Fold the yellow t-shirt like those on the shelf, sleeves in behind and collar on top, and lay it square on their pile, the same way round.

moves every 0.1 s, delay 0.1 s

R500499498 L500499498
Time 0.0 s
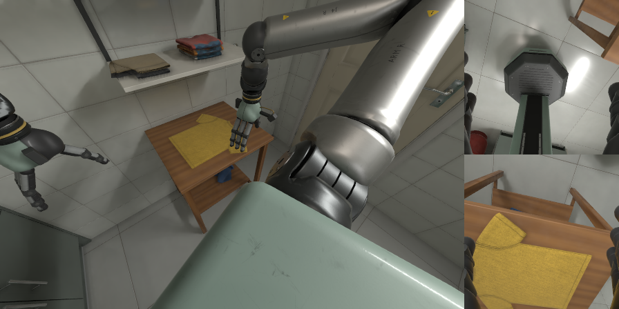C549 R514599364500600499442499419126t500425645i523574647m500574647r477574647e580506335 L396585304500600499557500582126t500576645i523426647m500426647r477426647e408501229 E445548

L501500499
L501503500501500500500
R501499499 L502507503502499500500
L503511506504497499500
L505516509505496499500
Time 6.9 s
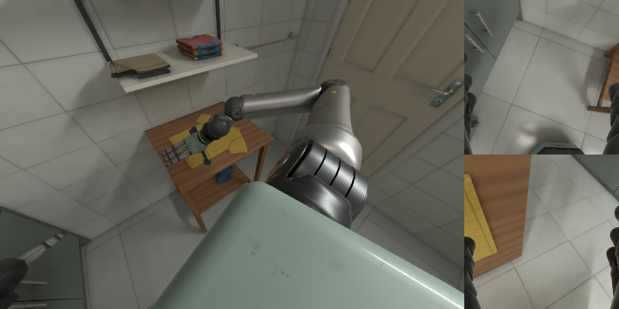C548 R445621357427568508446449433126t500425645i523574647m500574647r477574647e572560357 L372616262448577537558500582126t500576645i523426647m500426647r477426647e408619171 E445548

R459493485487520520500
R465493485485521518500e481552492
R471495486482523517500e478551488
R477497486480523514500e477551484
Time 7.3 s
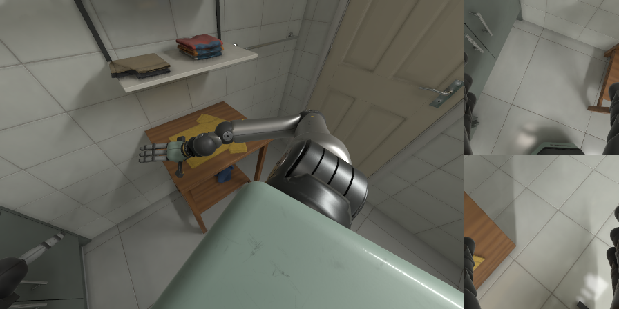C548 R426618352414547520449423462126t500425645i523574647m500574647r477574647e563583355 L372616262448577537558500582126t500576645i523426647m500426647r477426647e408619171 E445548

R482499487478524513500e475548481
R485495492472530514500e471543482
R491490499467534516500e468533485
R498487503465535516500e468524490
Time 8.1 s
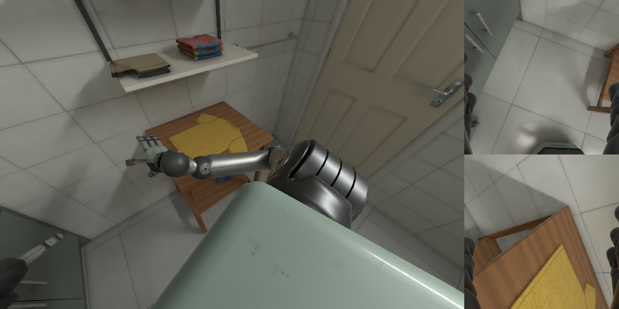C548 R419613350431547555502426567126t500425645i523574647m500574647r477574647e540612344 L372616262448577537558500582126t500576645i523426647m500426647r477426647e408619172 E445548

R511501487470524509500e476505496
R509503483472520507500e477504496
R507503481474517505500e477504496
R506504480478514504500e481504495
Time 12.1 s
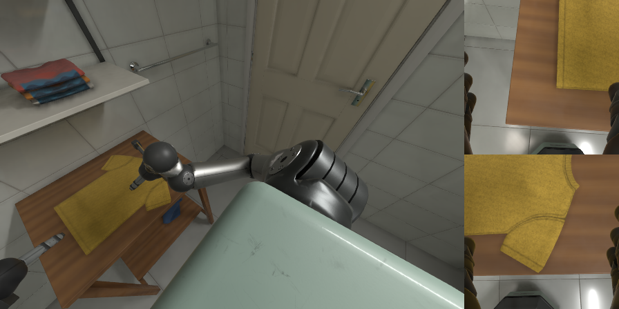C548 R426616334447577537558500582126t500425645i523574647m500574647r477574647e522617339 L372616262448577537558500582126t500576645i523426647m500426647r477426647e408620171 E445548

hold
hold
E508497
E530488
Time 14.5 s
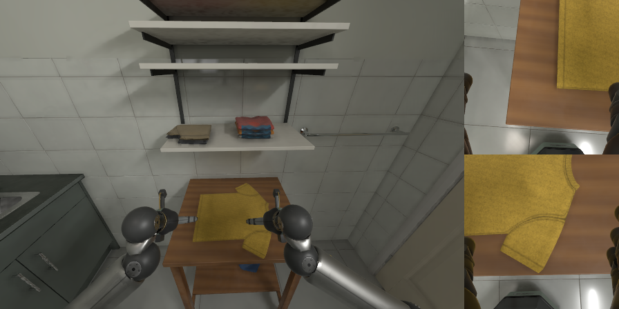C529 R535624349497577564600500505126t500425645i523574647m500574647r477574647e599624277 L445624347497577564600500505126t500576645i523412640m500426647r477412640e397627262 E497529

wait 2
Li500499499r500499499
Ri500502499r500502499
Ri500510496r500510496
Ri500517491r500517491 Li500498498r500498498
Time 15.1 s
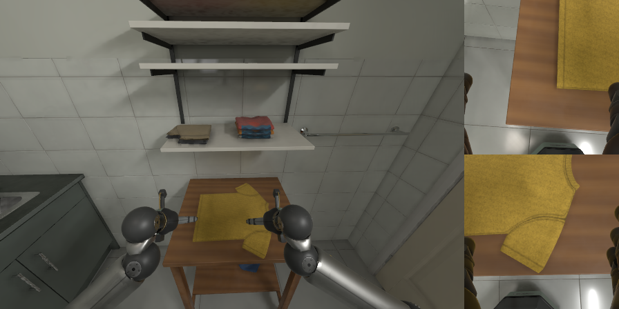C529 R535624349497577564600500505126t500425645i523574647m500574647r477574647e599624277 L445624347497577564600500505126t500576645i523399630m500426647r477399630e397627262 E497529

Ri500516491r500516491
Ri500516490r500516490
Ri500515489r500515489
hold
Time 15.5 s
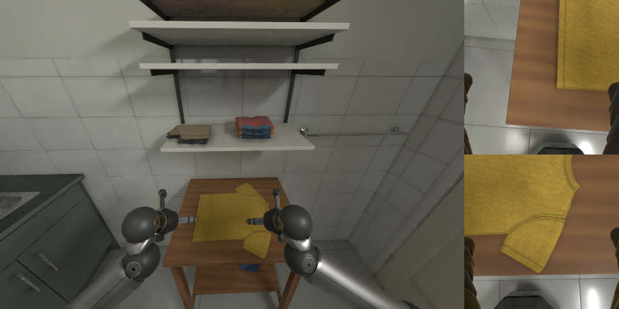C529 R535624349497577564600500505126t500425645i523591638m500574647r477591638e599624277 L445624347497577564600500505126t500576645i523399631m500426647r477399631e397627262 E497529

hold
hold
R498504497t500504500m500497500 L504504501t500497500i500498498m500504500r500498498
R495510495t500507500m500493500 L509510502t500493500m500507500
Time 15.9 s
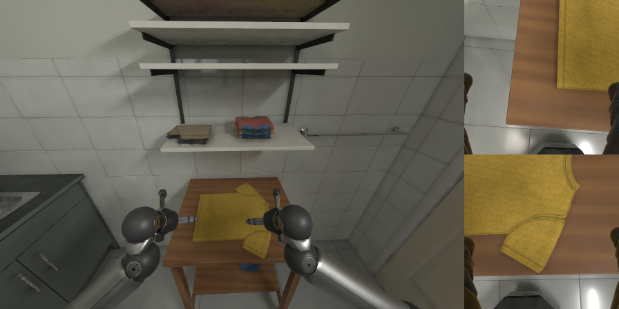C529 R535624349497577564600500505126t500424645i523602630m500574647r477602630e599624277 L445624347497577564600500505126t500576645i523399631m500426647r477399631e397627262 E497529

R494515493t500510500m500490500 L512515503t500490500m500510500
R493517492t500511500m500490500 L514517504t500489500i500498498m500510500r500498498
R492519492t500510500m500490500 L516518504t500490500m500510500
R491520492t500508500m500489500 L517519505t500492500m500511500
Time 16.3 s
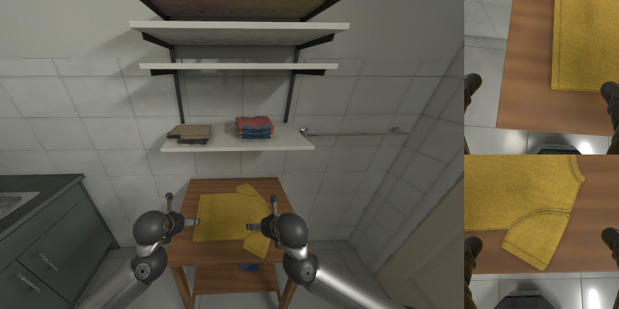C529 R533630347497577564600500505112t500434645i523602629m500564647r477602629e600625274 L450630349497577564600500505112t500566645i523399631m500436647r477399631e399629262 E497529

R491520491t500506499m500489499 L516520505t500494500m500511500
R491520491t500505499m500489499 L516520505t500494500m500511500
R492519492t500506500m500490500 L516519504t500494499m500510500
R492517492t500507500m500495500 L515517504t500493499m500504500
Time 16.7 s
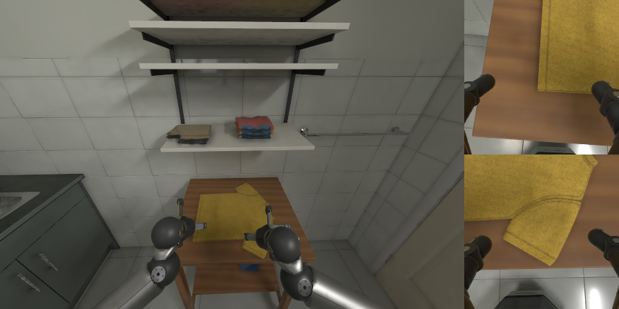C529 R529639344497577564600500505091t500442645i523602629m500551646r477602629e601625272 L457639351497577564600500505091t500558646i523400631m500449647r477400631e404631262 E497529

R493515493t500509500m500496501 L513515503t500492499m500504500
R495511494t500509500m500498500 L510511502t500492500
R497506496t500504500i500499501m500487499r500499501 L506506501t500496500i500499499m500513499r500499499
Rt500497500i500501500m500499500r500501500 Lt500502500i500498498m500501500r500498498
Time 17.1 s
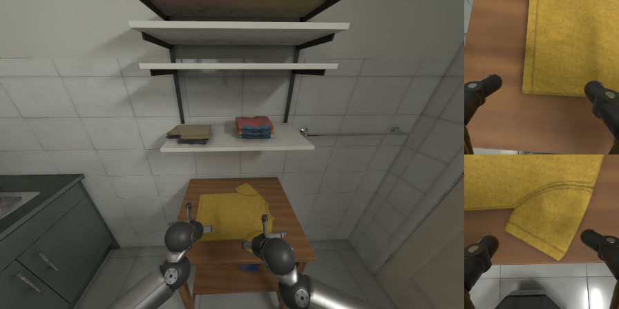C529 R526646342497577564600500505077t500450645i523602629m500545647r477602629e602625271 L462646353497577564600500505078t500550645i523400631m500455647r477400631e408633262 E497529

Rt500499500m500502500 Lt500500499
Rt500503499 Lt500499500i500497497m500497500r500497497
Lt500496500i500496496m500497500r500496496
Rt500504500
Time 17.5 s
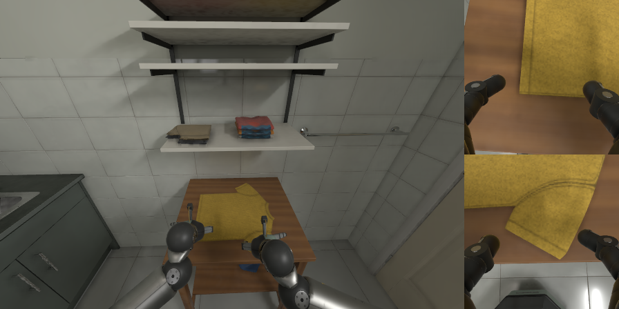C529 R526646341496577564600500506075t500450645i523602630m500543647r477602630e602625270 L463646353497576564600500505074t500549645i523401632m500457647r477401632e409634262 E497529

R499499499t500502500
R498499499
hold
hold
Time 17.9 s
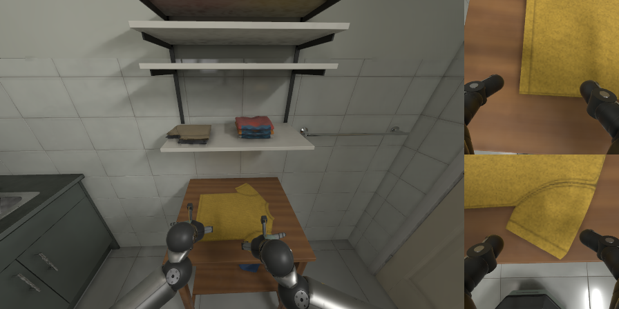C529 R526646341496577564600500505073t500454645i523601630m500544647r477601630e602625271 L463646353497576564600500505073t500547645i523401632m500456647r477401632e409634262 E497529

hold
R500503500499500500500t500503500m500496500 L500504499499500500500t500497500i500497497m500503500r500497497
R500507501497500500500t500507500m500493500 L500508500497500500500t500493500m500507500
R500511501496500500500t500510500m500490500 L501511501496500500500t500490500m500510500
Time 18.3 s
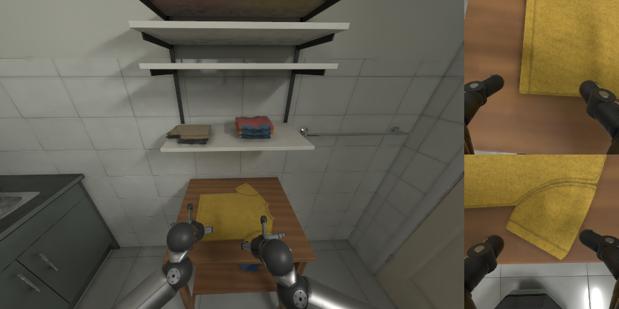C529 R526647342496577563600500506070t500455645i523601630m500543647r477601630e601626270 L463648353497577563600500505071t500546645i523401632m500457647r477401632e410634261 E497529

R501512502495500500500t500512500m500489500 L501512501495500500500t500488500m500512500
R501514503495500500500t500501500m500498500 L501515501494500500500t500493500m500502500
R501515503495500499500t500509499i500500499m500487498r500500499 L501515501494500500500t500492499i500497498m500512498r500497498
R501515503495500499500t500501500i500501499m500499500r500501499 L502515501494499500500t500499500i500496496m500502500r500496496
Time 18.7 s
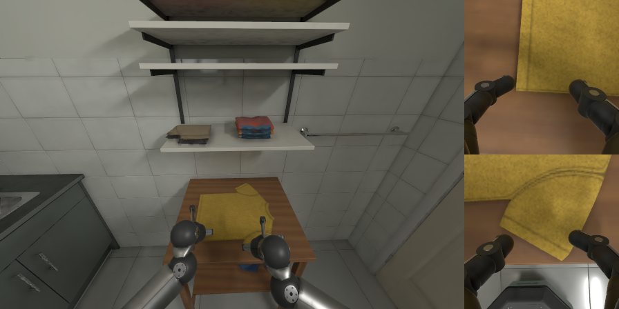C529 R526653343497582557600500506053t500463645i523601631m500534647r477601631e594633264 L463654354497582557600500505051t500535645i523401633m500466647r477401633e417637259 E497529

R501515503494500500500t500505500i500502498m500496500r500502498 L502515501495500500500t500497500m500504500
R501514503494500500500t500505499i500503497m500493499r500503497 L501514502495500499500t500492499i500499499m500510498r500499499
R501513503495500500500t500516496i500500499m500477493r500500499 L501514501495500499500t500482495i500505504m500525492r500505504
R501511503496500500500t500502500i500503497m500501500r500503497 L501511501496500500500t500499500i500499500m500499500r500499500
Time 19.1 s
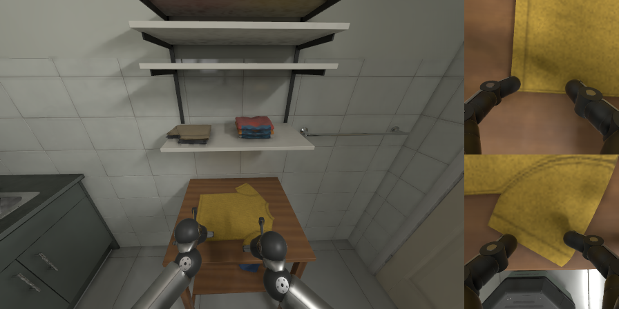C529 R527660345497587550600500505040t500468644i523599632m500526646r477599632e585639259 L464660355498587550600500505037t500530645i523398630m500475646r477398630e424640258 E497529

R501509502497500499500i500503498m500507502r500503498 L501509500496500500500
Ri500505495r500505495 L500505500
Ri500504496r500504496
Rt500497501m500505501
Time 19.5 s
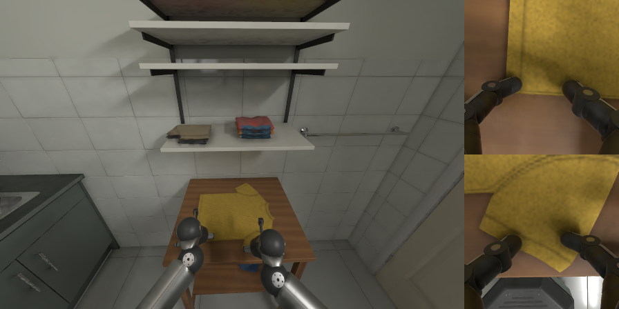C529 R528663345498589546600500506036t500472644i523600631m500526646r477600631e580640258 L464664355498589546600500505039t500530645i523398630m500473646r477398630e428641258 E497529

Rt500496501m500505501
R500501499m500505501
Rt500496501m500505501
Rm500505501
Rt500496501 L500501500
Rm500506501
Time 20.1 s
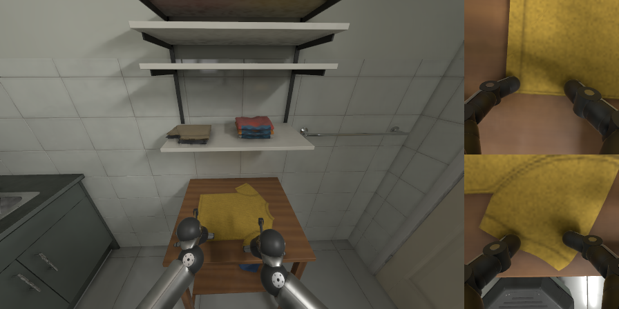C529 R528663346498588547600500506039t500471645i523602629m500528646r477602629e580640258 L464664356498589546600500505041t500531645i523398629m500472646r477398629e428641258 E497529

Rt500495501 L500502499
R500502499 Lm500499501
L500502499
hold
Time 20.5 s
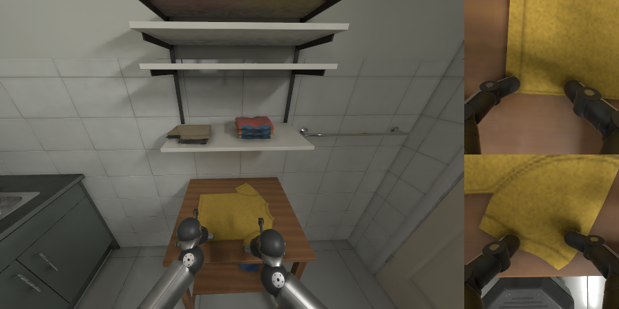C529 R528663346498588547600500505042t500470645i523602629m500529646r477602629e580641258 L464664356498589546600500505041t500531645i523398629m500472646r477398629e429641258 E497529

Rt500495501
Lm500498501
Rt500502501m500498501 Lt500497500m500503500
Rt500504500m500496500 L501502499t500495500m500504500
Rt500505500m500495500 L502502499
Rt500505500m500495500 L503502499t500495500m500504500
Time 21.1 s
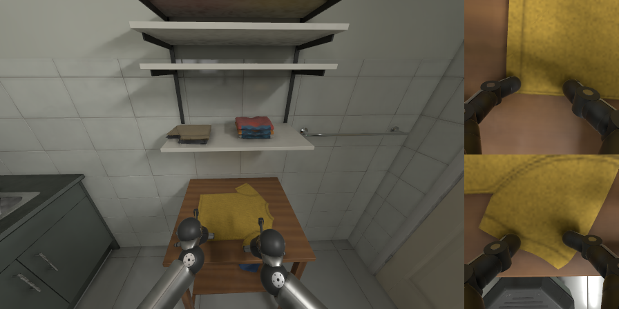C529 R528663346497588547600500505038t500471645i523602629m500527647r477602629e580641258 L465664356498589546600500505038t500529645i523398629m500473646r477398629e429641258 E497529

Rt500505500m500495500 L503502499t500495500m500504500
Rt500505500m500495500 L503502499m500504500
Rt500505500m500495500 L503502499t500495500m500504500
Rt500506500m500495500 L502502499m500504500
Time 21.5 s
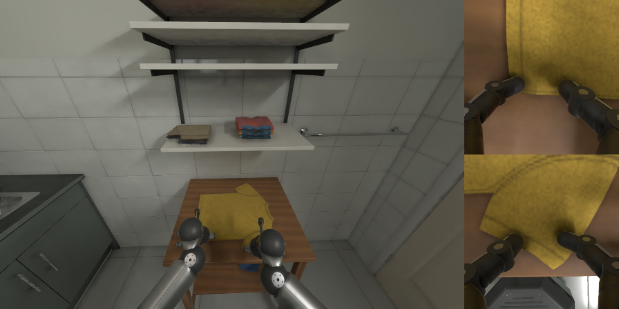C529 R528663346497588547600500505030t500474645i523602629m500522646r477602629e580641258 L466664356498589546600500505030t500524645i523398629m500477646r477398629e429641259 E497529

Rm500495500 L502502499t500496500
Rt500506500m500495500 L502502499t500496500m500504500
Rt500506499m500495500 L503502499t500496500
Rt500506499m500495500 L503502499t500496500m500504500
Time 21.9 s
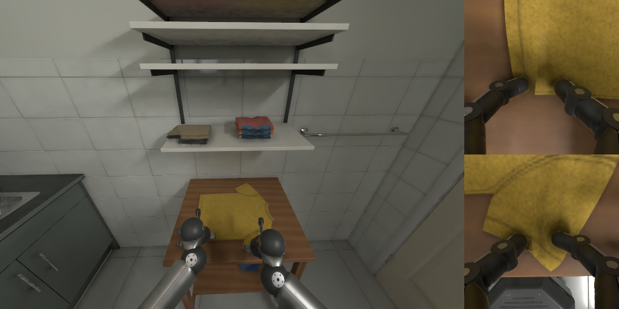C529 R528663346497588547600500505021t500478645i523602629m500516647r477602629e580641258 L467664356498589546600500505022t500521645i523398629m500481646r477398629e429640259 E497529

Rt500506500m500495500 L502502499t500496501
Rt500505500m500495500 L502502499t500496501m500503501
Rt500505500m500495500 L502502499t500496501m500503501
Rt500506500m500495500 Lt500495500m500504501
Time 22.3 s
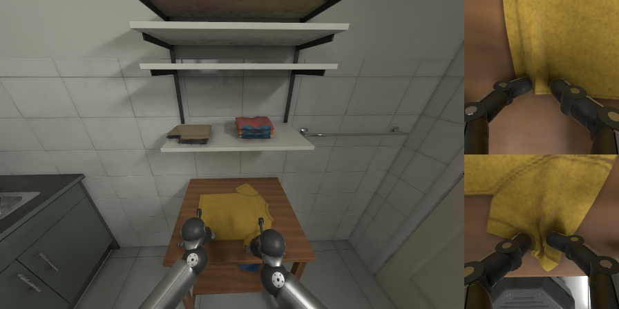C529 R528663346497588547600500505011t500482645i523602629m500511647r477602629e580641258 L468664356498589546600500505015t500516645i523398629m500484646r477398629e429640260 E497529

Rm500495500 Lt500494500m500505500
Rt500506500m500495500 Lm500506500
Rt500506500m500495500 Lt500494500m500506500
Rt500506500m500494500 Lt500494500m500505500
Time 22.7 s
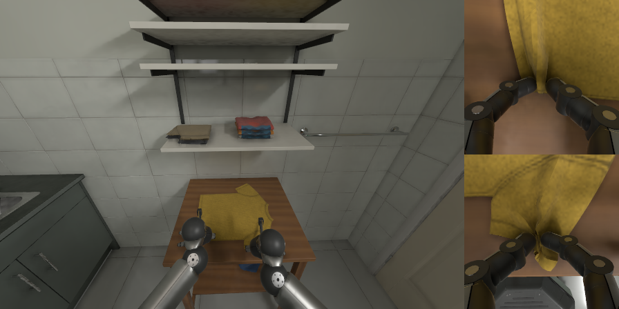C529 R528663346497588547600500505002t500486646i523602629m500506647r477602629e580641258 L468664356498589546600499505006t500513645i523398629m500489647r477398629e429640260 E497529

Rt500507499 Lt500494500m500506500
Rt500503499m500497499 Lt500493499m500506499
Rt500515494i500498502m500480490r500498502 Lt500492499m500507499
Rt500525487i500496504m500466477r500496504 Lt500491496m500510495
Rt500533480i500494505m500457465r500494505 Lt500480490i500504503m500527485r500504503
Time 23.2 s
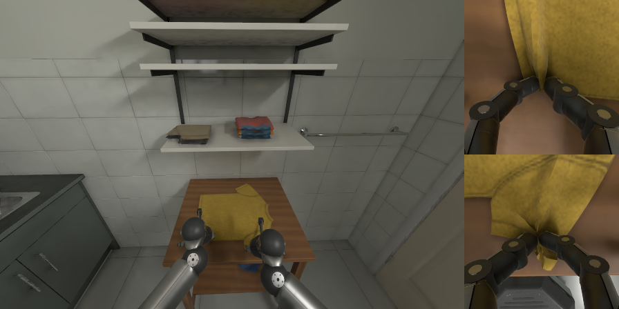C529 R527663346497588547600500506000t500487646i523602630m500505648r477602630e580641258 L468664356498589546600499505001t500511647i523398629m500491648r477398629e429640260 E497529

R501499500i500494505r500494505 L499502500t500470482i500506505m500541471r500506505
R501490500i500494505r500494505 L499495500t500467479i500506505m500544466r500506505
R500482501t500530482i500494505m500459468r500494505 L499490501i500506505r500506505
R500479503t500525487i500493505m500465477r500493505 L499488501t500469481i500506505m500542469r500506505
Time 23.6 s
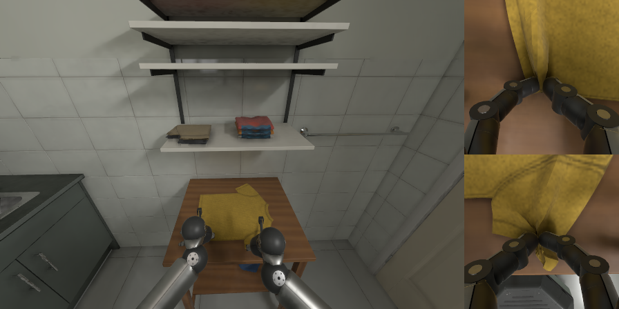C529 R528660346498589546600500505000t500488646i523596635m500505647r477596635e581640259 L468663356498589546600500505000t500509646i523403634m500492647r477403634e428640260 E497529

R500481505t500519491i500493505m500473484r500493505 L499489501t500475486i500507505m500536478r500507505
R500483507t500517492m500476487 L500489502t500480490i500507504m500528485r500507504
R499483509i500496502r500496502 L500490504t500482491i500506504m500525487r500506504
R499484510i500499500r500499500 L499491505i500506504r500507504
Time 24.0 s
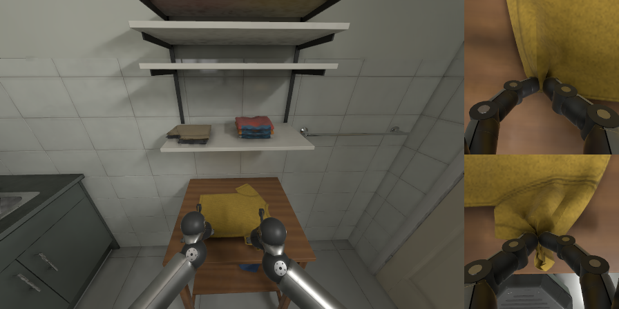C529 R528653349498589546600500505000t500487646i523589640m500505648r477589640e582637266 L468658357498589546600500505000t500510646i523411640m500492647r477411640e426638264 E497529

R499485512 L499492505i500507504r500507504
R499486513i500497501r500497501 L500492505i500503502r500504502
R498486514i500495503r500495503 L500492507r500503501
R498488516i500494503r500494503 L499493508i500501500r500503501
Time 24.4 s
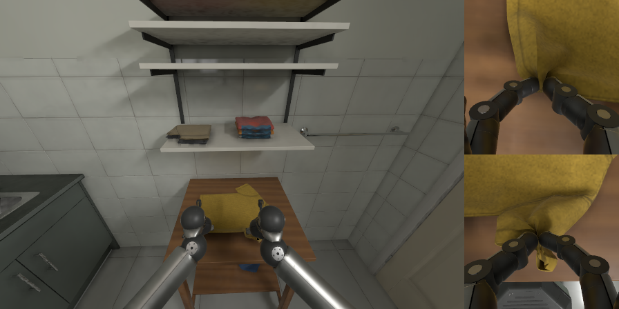C529 R527647354498589546600500505000t500487646i523586641m500505648r477586641e580635271 L468655360498589546600500505000t500510646i523416643m500492647r477418643e427637267 E497529

R499489518i500495503r500495503 L499494508i500500499
R499490519 L499494508r500504501
R499490519i500497501r500497501 L499494509i500502501
R498491520i500499500r500499500 L499495509i500505502r500502501
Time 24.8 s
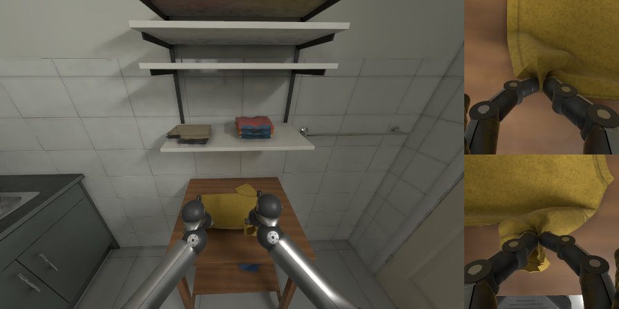C529 R527642362498589546600500505000t500487646i523580644m500505648r477580644e574634277 L467653364498589546600500505000t500510646i523417643m500492647r477422645e429635269 E497529

R498494521 L499496509
R498495521i500499500r500499500 L499497509
R498496521 L500497510
R498497522 L499498510
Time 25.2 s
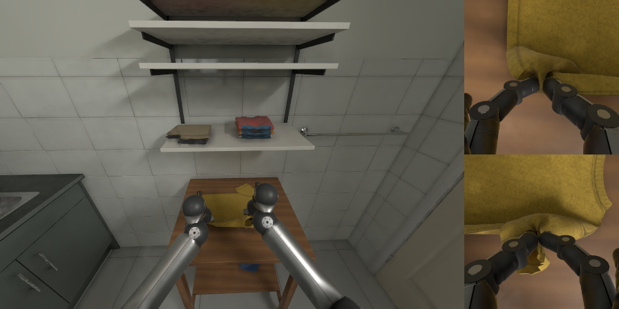C529 R526640372498589546600500505000t500487646i523579645m500505648r477579645e567632282 L467651368498589546600500505000t500510646i523422645m500492647r477423645e432634272 E497529

R499499522 L499499510
R498500521 L499500510
R498501521 L499500509
R499502521 L499501509
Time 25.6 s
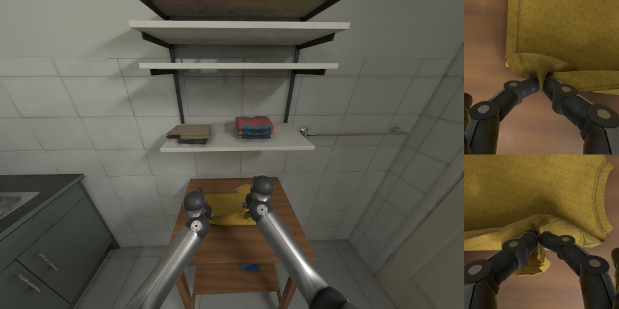C529 R526640382498589546600500505000t500487646i523578645m500505648r477578645e560630286 L467651373498589546600500505000t500510646i523422645m500492647r477423645e436633274 E497529

R499503516 L500501507
R499501507 L500500503
R500499501
L500498499
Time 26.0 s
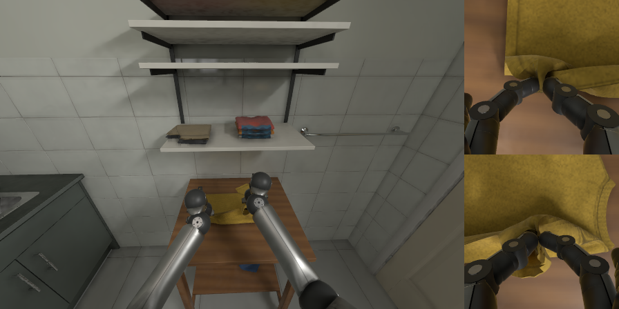C529 R526642387498589546600500505000t500487646i523578645m500505648r477578645e554628288 L466652376498589546600500505000t500510646i523422645m500492647r477423645e439633275 E497529

hold
hold
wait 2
R500502500 L500500499
R500505502 L500502500
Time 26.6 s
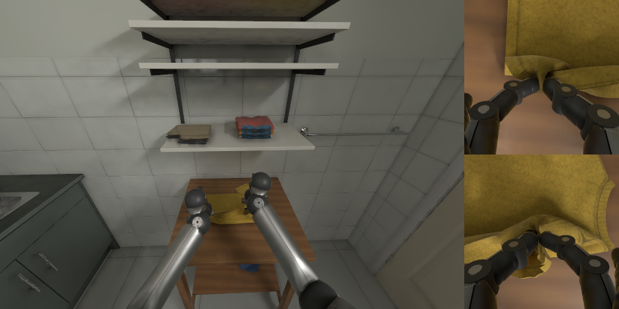C529 R526642388498589546600500505000t500487646i523578645m500505648r477578645e554628288 L466652376498589546600500505000t500510646i523422645m500492647r477423645e439633275 E497529

R499507504499500500500 L499504500499500500500
R499508505 L499504500
R500509506499500500500 L500504500499500500500
R500510505 L500504500499500500500
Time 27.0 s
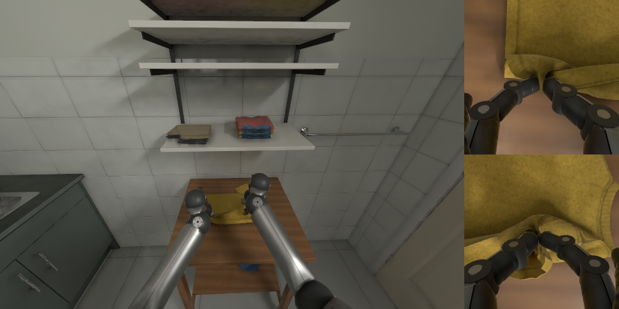C529 R525645390498589545600500505000t500487646i523578645m500505648r477578645e552628288 L466654376498589545600500505000t500510646i523422645m500492647r477423645e440633275 E497529

R499510506499500500500 L499505500498500500500
R499511506499500500500 L499505500
R499511506499500500500 L499505501499500500500
R500511506499500500500 L499505500499500500500
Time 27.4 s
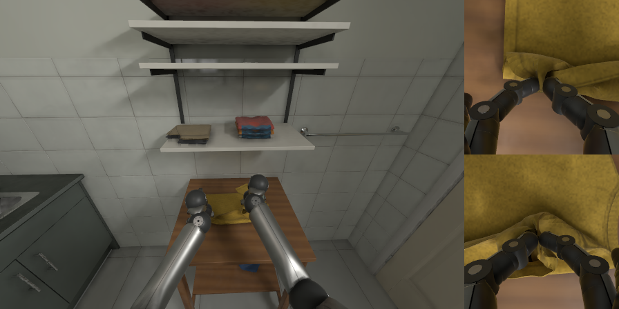C529 R525650393498590543600500505000t500487646i523578645m500505648r477578645e548627288 L466656377498590543600500505000t500510646i523422645m500492647r477423645e441633275 E497529

R499509505499500500500 L500504500499500500500
R500509504499500500500 L500503500499500500500
R500508504 L499503500
R500506503499500500500 L499502500
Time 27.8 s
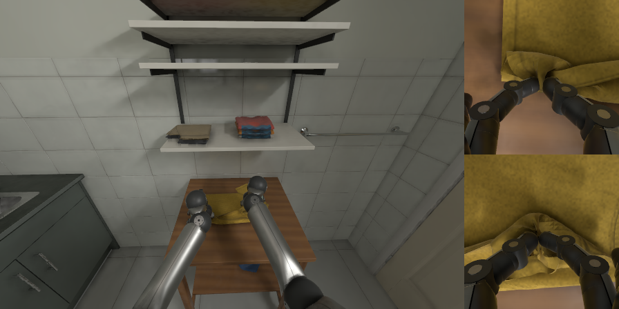C529 R525655395498591541600500505000t500487646i523578645m500505648r477578645e544626289 L466659377498591541600500505000t500510646i523422645m500492647r477423645e443633275 E497529

R499502501
L500500499
hold
L500499499499500500500
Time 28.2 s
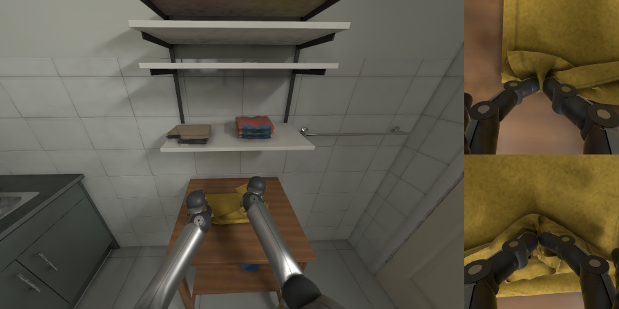C529 R525657396498591541600500505000t500487646i523578645m500505648r477578645e543625290 L466659377498591541600500505000t500510646i523422645m500492647r477423645e443633275 E497529

R501499499
hold
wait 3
R501499499 L501498499
hold
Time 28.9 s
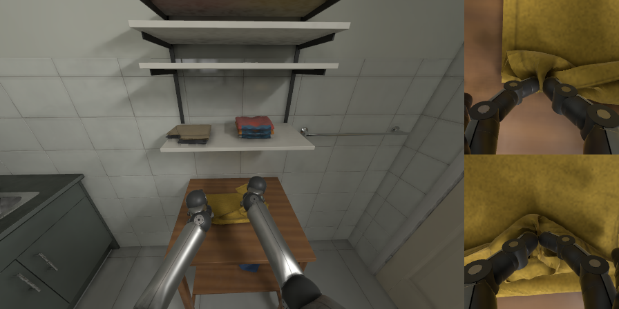C529 R525657396498591541600500505000t500487646i523578645m500505648r477578645e543625290 L466659378498591540600500505000t500510646i523422645m500492647r477423645e443633275 E497529

hold
hold
R500498500t500514493i500502499m500480489r500502499 L499499500t500486493i500498499m500521489r500497499
R500499501501500500500t500502497i500511494m500497495r500511494 L498499501t500500497i500489495m500505496r500488494
R500499501t500487499i500517490m500517499r500517490 L498499502t500515499i500483490m500486499r500483490
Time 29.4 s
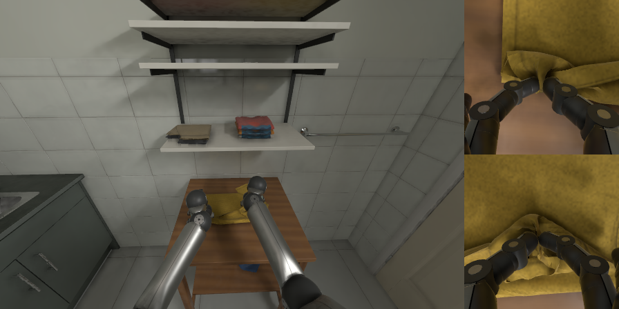C529 R525656396498591541600500505000t500487646i523578645m500505648r477578645e543625290 L466659378498591540600500505000t500510646i523421644m500492647r477421645e443632275 E497529

R500499500t500482499i500519488m500524499r500519488 L498499502t500520499i500482489m500479500r500483490
R500498501501500500500t500480500i500516489m500526501r500516489 L498499501t500522499i500487491m500476500r500487491
R500499501t500488500m500515500 L498499501t500513499i500490492m500486500r500490492
R500499501t500495500m500505500 L498499501t500506500i500494495m500495500
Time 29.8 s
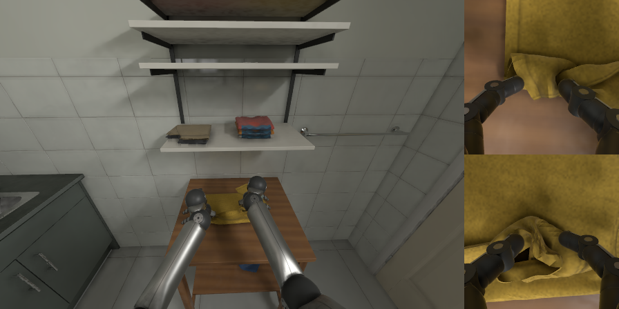C529 R525656397498591542600500505038t500472645i523599632m500527647r477599632e543625290 L465659379498591540600500505038t500528645i523402633m500473647r477402633e444632276 E497529

R500498501501500500500i500502498r500502498 L498498502t500501500
R499496502502500500500 L499496503501500500500m500501500r500498498
R499494503503500500500 L499492504502500500500
R500491504503500501500 L498490505502500500500
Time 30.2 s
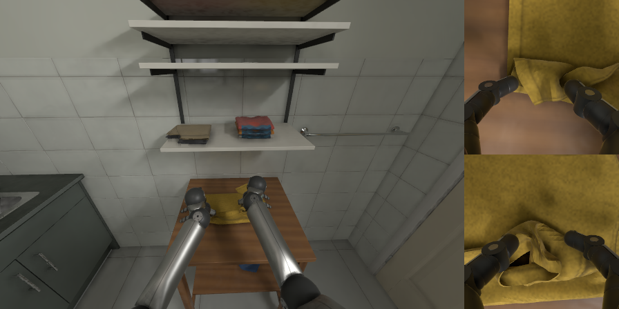C529 R525656398498590544600500505043t500469645i523602629m500529646r477602629e542625290 L464658380498591541600500505043t500531645i523397629m500470647r477398629e444632277 E497529

R500491504503500501500 L498490505502500500500
R500491504503500500500 L498490505
R500492504503500500500 L498490506502500500500
R500492504503500500500 L498490506
